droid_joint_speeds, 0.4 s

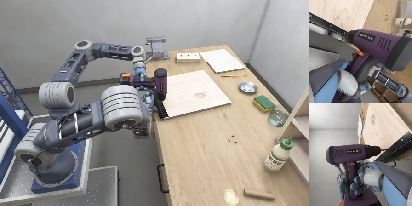R joints 15 55 33 126 105 72 -36, 588 154 172, -20 77 61, 56 60 -57, 0, tips 27 66 80, 25 94 102, 5 34 54, -9 32 49. L joints 83 87 91 110 -17 66 90, 586 162 195, -12 -94 31, -11 32 94, 22, tips 12 -21 102, 17 -63 104, 4 -49 104, -11 -55 102. Torso joints 552. Camera 559 -586 759, 7 73 -68, 99 -14 -4

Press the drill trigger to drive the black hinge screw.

[-0.04, 0.16, -0.06, -0.05, -0.04, 0.02, -0.10, 1.00, 0.000, 0.000, 0.000, -0.002, -0.009, 0.002, 0.000, 0.000, 0.000, 0.000, 0.000, 0.000, 0.01, -0.02, 0.01, 0.01, -0.01, -0.01, -0.01, 0.92, 0.000, 0.000, 0.000, 0.000, 0.000, 0.000, 0.000, 0.000, 0.000, 0.000, 0.000, 0.000, 0.000]
